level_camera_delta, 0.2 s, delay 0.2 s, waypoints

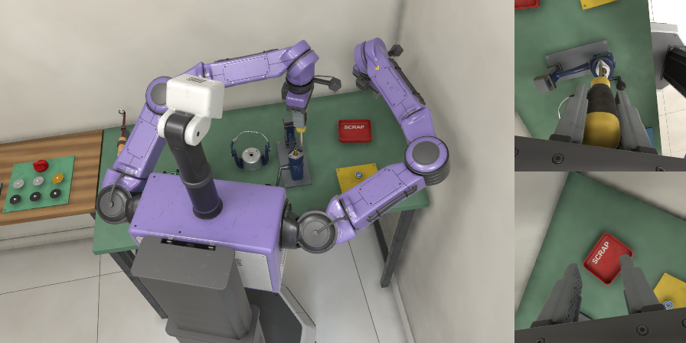R 242 1054 1021, 13 93 33, 67 17 -72, 44. L 26 981 858, 0 100 0, -31 0 -95, 30. Base. Camera 1281, -8 82 57, 100 9 0

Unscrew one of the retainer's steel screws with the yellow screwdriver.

R500500501 L500506498500593500471 B500500500
